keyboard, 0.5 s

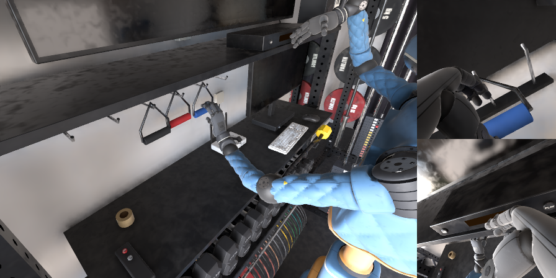R 378 128 910, -57 44 -69, -68 22 70, 96, tips 17 -13 122, 29 106 124, 6 107 125, -18 107 121. L -18 440 926, -58 -9 81, -6 100 7, 63, tips 16 -5 123, 27 -85 125, 6 -85 124, -16 -85 121. Camera 722, -2 54 84, 100 4 0

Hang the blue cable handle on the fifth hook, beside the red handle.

L> d10 f2 s15
